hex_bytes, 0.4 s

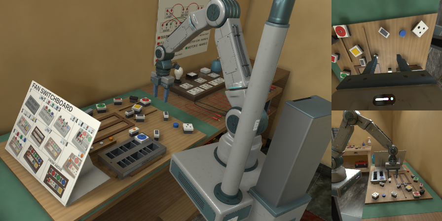R 35 593 1202, 0 100 -1, 73 0 -68, 57. Base. Camera 1578, 5 48 87, 99 -10 0

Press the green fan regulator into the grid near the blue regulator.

8008008008008008007B993B821ABB
